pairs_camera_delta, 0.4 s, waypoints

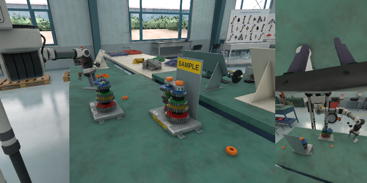R -324 -58 1129, 20 93 32, -11 34 -93, 53. Base. Camera 389, -3 -94 -35

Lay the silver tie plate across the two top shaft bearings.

position x=-1 y=-1 z=-2 rotation rx=+0.2 ry=-0.1 rz=-0.1 | base forward=+30 left=+14 turn_left=+0.0
